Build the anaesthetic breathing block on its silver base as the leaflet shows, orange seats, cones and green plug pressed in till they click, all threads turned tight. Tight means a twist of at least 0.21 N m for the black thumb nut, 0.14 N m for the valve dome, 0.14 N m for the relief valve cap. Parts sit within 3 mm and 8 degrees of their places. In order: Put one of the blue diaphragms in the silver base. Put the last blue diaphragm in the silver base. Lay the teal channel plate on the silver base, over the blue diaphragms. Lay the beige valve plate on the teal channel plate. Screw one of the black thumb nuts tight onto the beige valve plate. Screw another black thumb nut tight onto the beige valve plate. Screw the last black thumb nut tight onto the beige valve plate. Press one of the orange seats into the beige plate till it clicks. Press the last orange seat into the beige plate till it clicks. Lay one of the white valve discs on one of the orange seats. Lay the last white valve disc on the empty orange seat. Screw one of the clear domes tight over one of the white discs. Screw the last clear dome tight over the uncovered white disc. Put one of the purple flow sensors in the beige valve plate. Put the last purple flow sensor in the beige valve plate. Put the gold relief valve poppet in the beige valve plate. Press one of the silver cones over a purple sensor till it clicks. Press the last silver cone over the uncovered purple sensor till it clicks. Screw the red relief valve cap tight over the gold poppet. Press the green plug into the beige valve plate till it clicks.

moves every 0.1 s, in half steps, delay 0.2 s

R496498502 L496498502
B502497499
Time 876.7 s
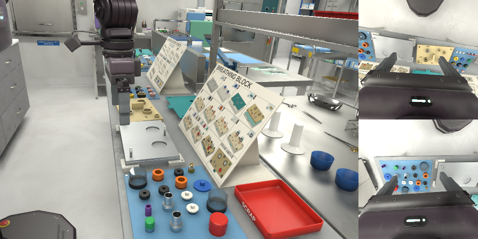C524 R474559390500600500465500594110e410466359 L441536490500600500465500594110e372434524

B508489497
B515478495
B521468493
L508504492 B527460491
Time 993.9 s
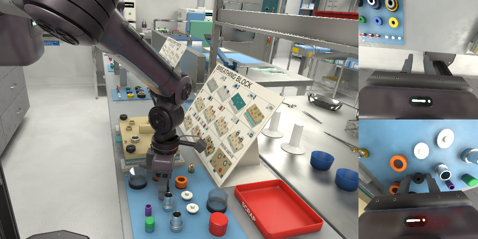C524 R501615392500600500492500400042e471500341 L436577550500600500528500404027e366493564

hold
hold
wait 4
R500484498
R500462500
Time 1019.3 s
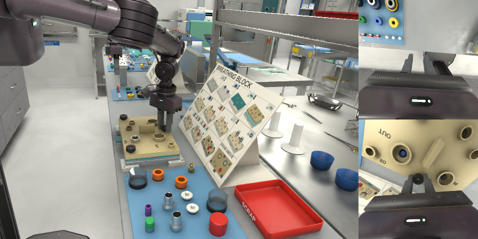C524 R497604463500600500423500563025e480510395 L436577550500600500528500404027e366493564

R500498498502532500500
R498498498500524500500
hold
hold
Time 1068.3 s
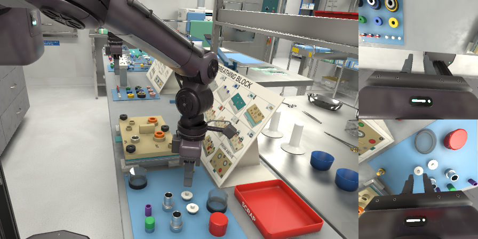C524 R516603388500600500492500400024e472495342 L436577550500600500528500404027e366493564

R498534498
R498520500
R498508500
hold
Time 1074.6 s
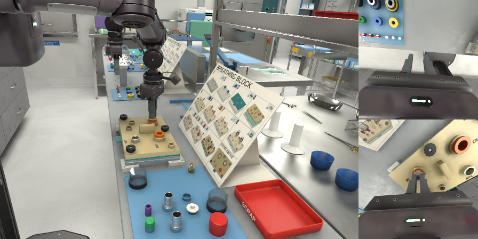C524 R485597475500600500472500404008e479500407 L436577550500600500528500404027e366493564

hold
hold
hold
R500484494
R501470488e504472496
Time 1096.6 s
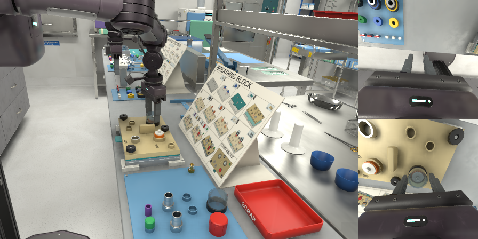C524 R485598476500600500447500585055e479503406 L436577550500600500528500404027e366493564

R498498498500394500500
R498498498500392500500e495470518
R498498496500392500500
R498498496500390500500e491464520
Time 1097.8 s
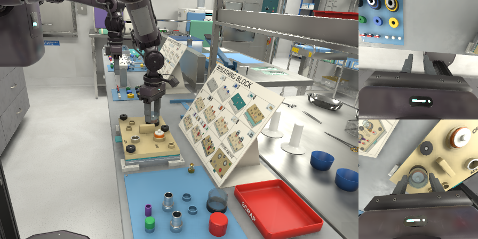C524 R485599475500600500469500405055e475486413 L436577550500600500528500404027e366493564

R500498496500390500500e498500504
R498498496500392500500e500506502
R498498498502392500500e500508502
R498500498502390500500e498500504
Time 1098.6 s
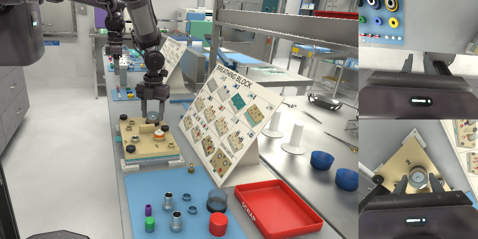C524 R485598475500600500598500480055e475486414 L436577550500600500528500404027e366493564

R500498496500438500500
R498500498500478500500e500508502
R498498498
hold
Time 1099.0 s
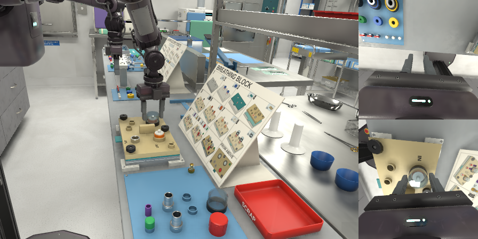C524 R485598475500600500589500546055e475486413 L436577550500600500528500404027e366493564

hold
hold
R500498498500500500495
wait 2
R500498498500548500500
R500498498500594500500
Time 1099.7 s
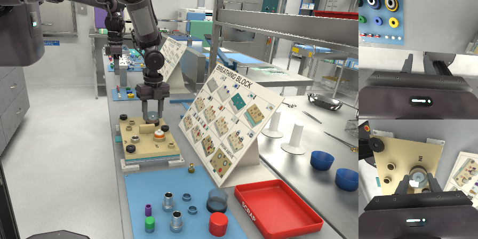C524 R485598475500600500588500548048e475487413 L436577550500600500528500404027e366493564

R500498498500606500500
R500498498500608500500
R498498498500608498500
R498498498500608498500
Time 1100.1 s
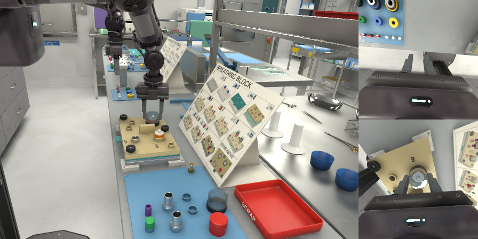C524 R485599475500600500600500494048e477492411 L436577550500600500528500404027e366493564

R498500498500608500500
R498500498500608500500
R498500498500608498500e498514504
R498500498500608500500e498502508
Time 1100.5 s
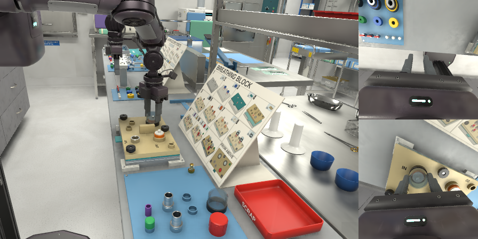C524 R485599475500600500570500429048e478500408 L436577550500600500528500404027e366493564

R498500498500608500500e498502508
R498500498500608500500e498502508
R498500498500608500500e498502508
R498500498500606500500e498500508
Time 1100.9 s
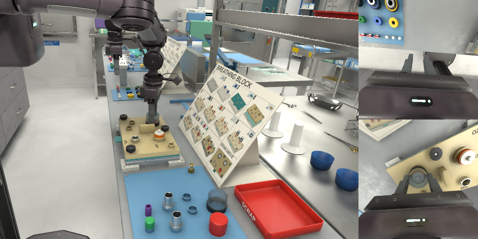C524 R485599475500600500484500401048e478502407 L436577550500600500528500404027e366493564

R498500498500606500500e498500508
R498500498500608500500e498504508
R498500498500608500500e498504508
R498500500500608500500e496504504
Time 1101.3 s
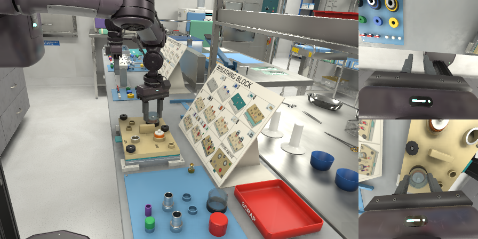C524 R485599475500600500416500445048e479501407 L436577550500600500528500404027e366493564

R498498500500608500500e496502504
R498498500500602500500e496494506
R500498500500564500500
R498498498
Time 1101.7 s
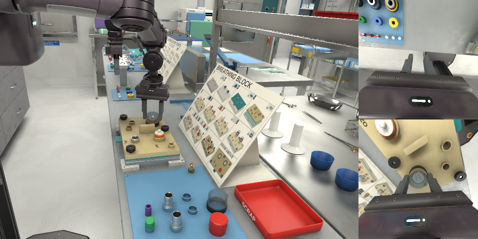C524 R485599475500600500403500525048e478502407 L436577550500600500528500404027e366492564

R498498496500506500500
R498498496500502500494
R498498496500502500510
R498498496500502500509
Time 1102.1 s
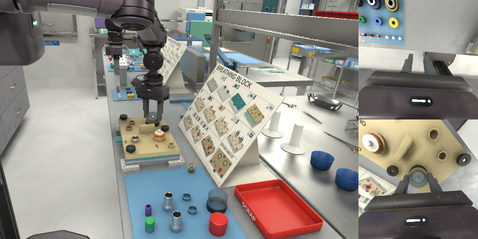C524 R485599476500600500413500550048e478501407 L436577550500600500528500404027e366492564

hold
hold
hold
hold
hold
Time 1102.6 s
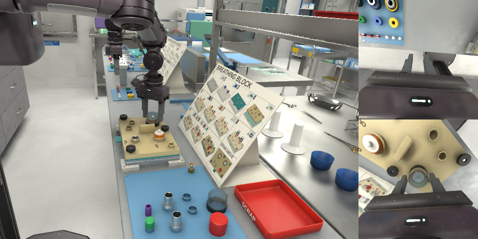C524 R485599475500600500414500551058e478501407 L436577550500600500528500404027e366492564

hold
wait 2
R498482498
R500464494500498500500e502474500
R511450473500486500500e509446482
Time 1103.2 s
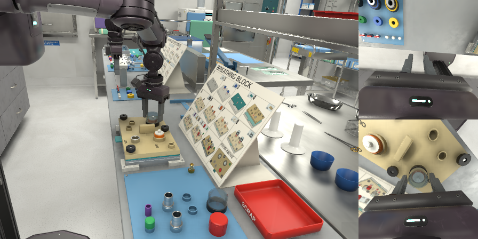C524 R485599475500600500414500551057e478501407 L436577550500600500528500404027e366492564

R524446447500472500500e514440455
R540468418500458500500e515456435
R550498400500448500500e513472427
R553510392500444500500e510488419
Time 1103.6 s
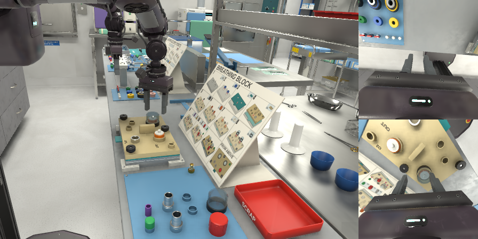C524 R489588468500600500407500537057e480492401 L436577550500600500528500404027e366493564

R553510394500442502506
R553510394500442500500
R553510396500442500500
R553510394500442500500
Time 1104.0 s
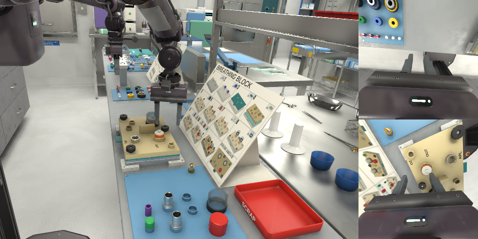C524 R502591444500600500400500494057e483487383 L436577550500600500528500404027e366492564

R553508394500442498500e491500442
R553510394500442500500e489508440
R553510394500442500500e487516442
R553510394500440500500e488522448
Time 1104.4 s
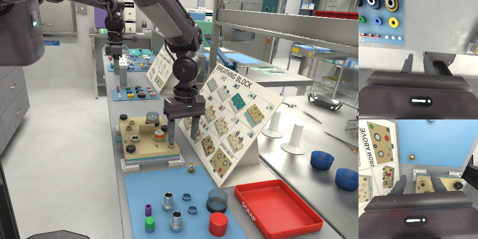C524 R514593421500600500413500451063e481485367 L436577550500600500528500404027e366493564

R553510394500440498500e488526456
R553510396500442498500e488530462
R552510398500444498500e491522474
R542514414498452500500e499520488
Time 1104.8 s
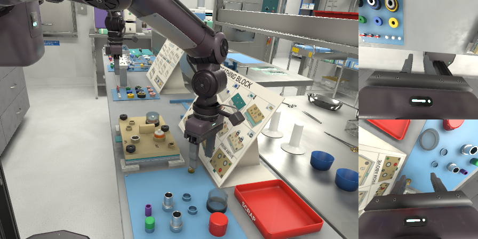C524 R526595398500600500443500418063e478489355 L436577550500600500528500404027e366493564

R529518439500464500500e502522500
R515522467500482500500
R504522490
hold
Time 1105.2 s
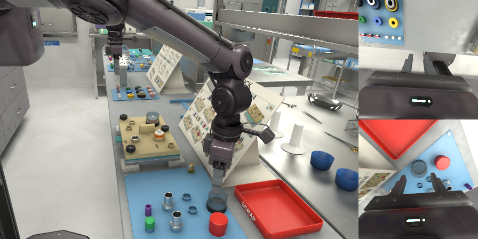C524 R535599381499600500471500404063e476494350 L436577550500600500528500404027e366493564

R496502502500500498500
hold
R498498498
R500502498
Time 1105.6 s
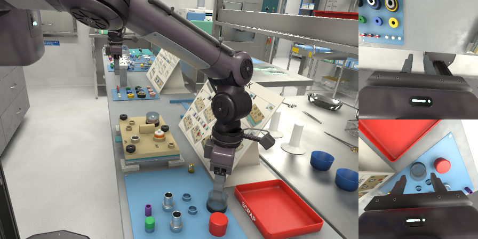C524 R535602381500600500472500404063e476495351 L436577550500600500528500404027e366493564

R500516498
R498532500
R496538500
R498532500
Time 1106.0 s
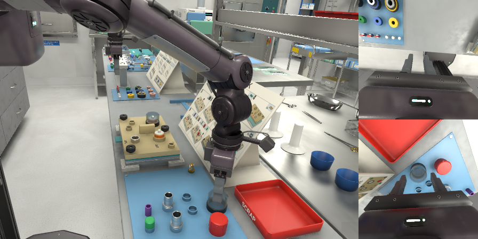C524 R535604381500600500472500404063e477496351 L436577550500600500528500404027e366493564

R496516498
hold
R498498498
R498498498500500500460
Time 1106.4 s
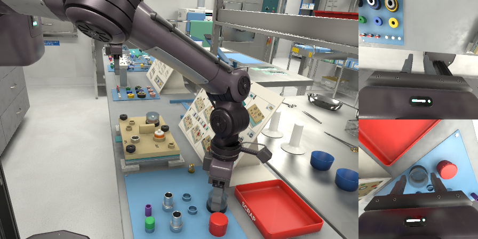C524 R535610381500600500472500404063e477500353 L436577550500600500528500404027e366493564

R498500498500500500460
R498500500500500500460
R498498500500500500460
R498498498500500500460
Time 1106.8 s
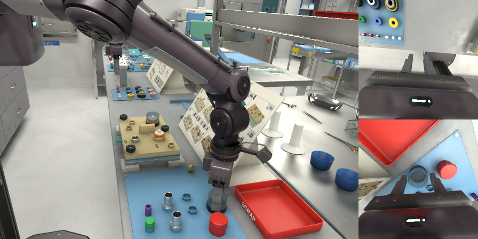C524 R535610381500600500472500404061e477500353 L436577550500600500528500404027e366493564

R498498498500500500490
R496498498500500500490
R496498500500500500490
hold
hold
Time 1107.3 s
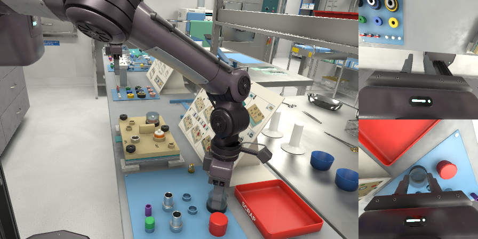C524 R535610381500600500472500404047e477500353 L436577550500600500528500404027e366493564

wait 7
R498482500
R494462504500496500500
R483448523500480500500
R468442545500462500500
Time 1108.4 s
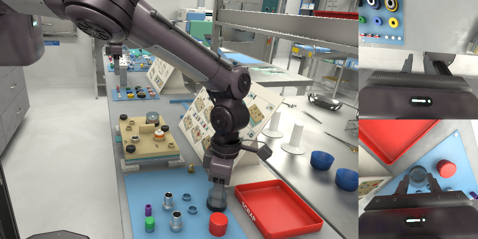C524 R535608381500600500473500404047e477499353 L436577550500600500528500404027e366493564

R451450570500442500500
R440464589500428500500e507466522
R436472597500424500500e512468536
R436472597500422500500
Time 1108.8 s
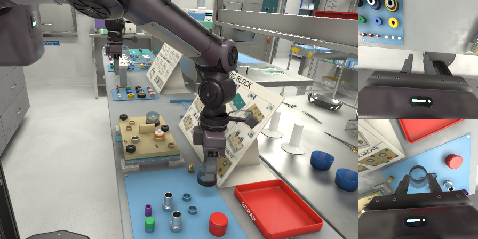C524 R527597394500600500508500400047e476492351 L436577549500600500528500404027e366493564

R436470597500422502500
R436470595500422502500
R436470595500422500500
R436470597502422500500
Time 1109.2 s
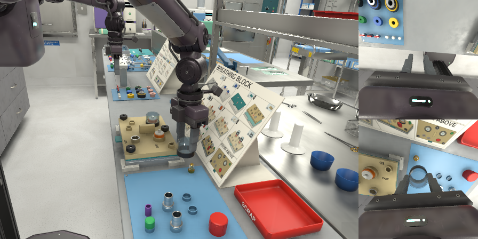C524 R513590416500600500563500423047e479485359 L436577550500600500528500404027e366493564

R438472595500426502500e507472576
R442474589500430500500e503474576
R453488570502442500500e501486562
R466504546502460502500e500498548
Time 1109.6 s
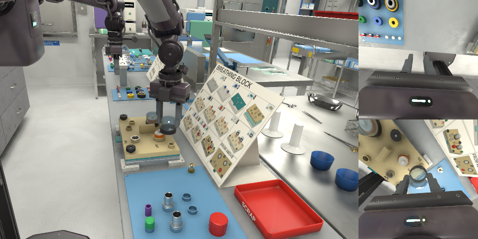C524 R499584438500600499596500471047e481479373 L436577550500600500528500404027e366493564

R483516521500480500500
R494520504500494500500
R498514498
hold
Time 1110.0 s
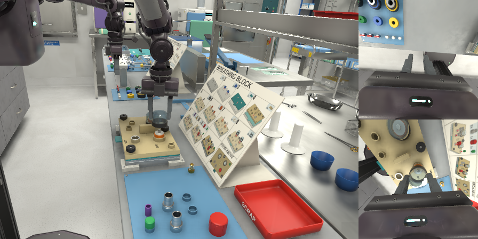C524 R493586447500600499600500497047e481477384 L436577550500600500528500404027e366493564

hold
hold
R500502498500488500500
R500506496500474500500
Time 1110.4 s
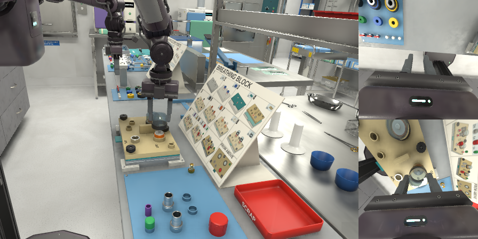C524 R493587447500600500600500497047e481478384 L436577550500600500528500404027e366493564

R498514496502468500500
R498520498502466500500
R498528498500478500500
R498530498
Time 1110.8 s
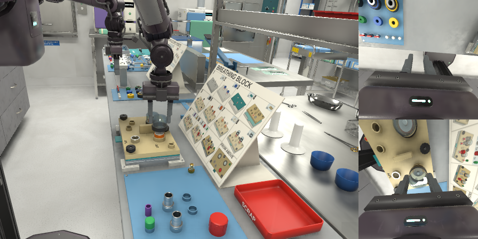C524 R493590447500600500599500517047e481478385 L436577550500600500528500404027e366493564

R498520498
R500508496500494498500
R498504496500462498500
R496502496502428500500e500502502
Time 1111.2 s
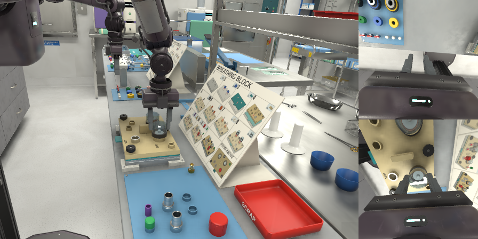C524 R493595447500600500597500524047e482481387 L436577550500600500528500404027e366493564

R496504494500412500500e500504504
R498504494500410500500e500504504
R498504496500410502500
R498502496500416502500
